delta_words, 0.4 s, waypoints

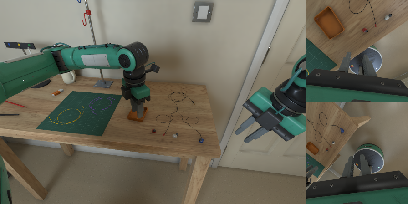R 241 323 286, -27 95 18, 63 31 -71, 18. L -58 385 451, 0 100 -1, 55 0 -83, 32. Camera 513, 0 60 80, 100 0 0

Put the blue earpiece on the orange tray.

R right 33 down 9 near 7 tipaway 6 ccw 3 tipleft 7 L right 147 down 27 near 30 tipaway 0
